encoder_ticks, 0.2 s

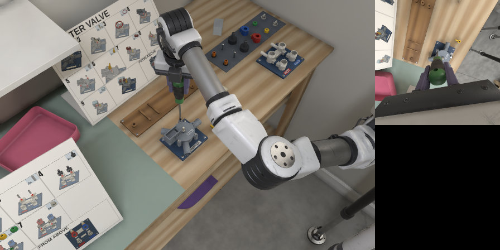R joints -71 106 77 85 74 103 37, 727 232 222, 1 -2 -100, -83 -56 1, 31. Torso joints 615. Base. Camera 299 631 931, 38 -39 -84, -71 -70 0
1242,3253,2927,3020,2887,3218,2472,31,615,0,0,2048

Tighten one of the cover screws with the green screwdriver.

1252,3252,2936,3006,2884,3223,2824,22,614,0,0,2048
